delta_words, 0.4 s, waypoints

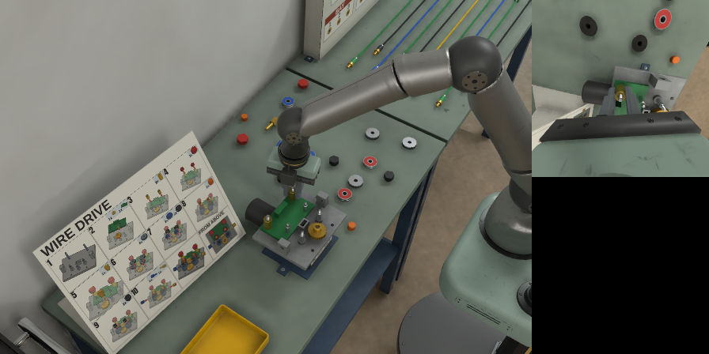R 51 1132 872, 0 100 0, 94 0 -35, 17. Base. Camera 1249, -1 78 63, 100 1 0

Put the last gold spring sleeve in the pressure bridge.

R down 1 tipaway 0 open 1 B500500500
